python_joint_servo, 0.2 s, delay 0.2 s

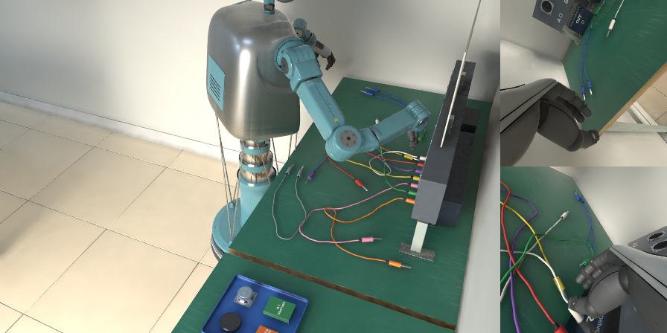R joints 10 55 0 100 77 -64 -50, 465 -393 95, 15 -8 -99, 62 79 3, 24, tips 15 27 124, 21 67 125, 4 66 125. L joints 14 40 -17 133 31 -79 -10, 440 240 133, 23 25 -94, -74 68 0, 25, tips 15 -27 124, 21 -66 125, 4 -67 125. Torso joints 293. Base. Camera -564 -1483 1114, 27 74 -62, 93 -37 -4
right.servo_j([0.171, 0.954, -0.008, 1.748, 1.342, -1.112, -0.875])
right.gripper.move(0.024)
right.move_thumb(0.015, 0.027, 0.124)
right.move_index(0.021, 0.067, 0.125)
right.move_middle(0.004, 0.066, 0.125)
left.servo_j([0.253, 0.697, -0.288, 2.316, 0.534, -1.384, -0.171])
left.gripper.move(0.025)
left.move_thumb(0.015, -0.027, 0.124)
left.move_index(0.021, -0.066, 0.125)
left.move_middle(0.004, -0.067, 0.125)
torso.move(0.293)
base.move(0.000, 0.000, 0.000)

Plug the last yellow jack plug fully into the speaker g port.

right.servo_j([0.421, 0.812, -0.202, 1.537, 1.307, -1.159, -0.880])
right.move_index(0.021, 0.066, 0.125)
left.servo_j([0.254, 0.699, -0.286, 2.320, 0.538, -1.386, -0.170])
left.gripper.move(0.024)
left.move_index(0.021, -0.067, 0.125)
torso.move(0.291)
